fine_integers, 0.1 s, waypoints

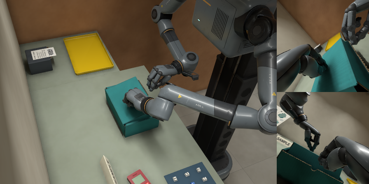R 367 -2 117, 69 14 -71, 72 -4 70, 0, tips 16 43 122, 24 50 124, 6 47 121, -13 42 57. L 485 47 110, 12 -41 -91, -24 87 -42, 0, tips 16 -48 121, 24 -54 125, 6 -50 124, -13 -42 61. Base. Camera 837 774 979, -33 -63 -70, -91 42 5
36734,-210,11699,17977,18252,8762,0,1551,4345,12202,2373,4982,12409,560,4744,12139,-1348,4220,5742,48487,4679,11012,-4083,29791,-6608,0,1603,-4806,12108,2404,-5352,12544,560,-5020,12416,-1337,-4169,6056,0,0,0

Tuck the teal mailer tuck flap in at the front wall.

36566,-4667,13930,19839,18296,6139,279,1656,3647,12302,2424,5750,12409,560,5760,12444,-1332,4103,6645,44369,4811,11667,-3954,29857,-6603,0,1998,-6516,11299,2303,-3799,11892,560,-3928,11823,-1324,-4172,6045,-12,0,-1
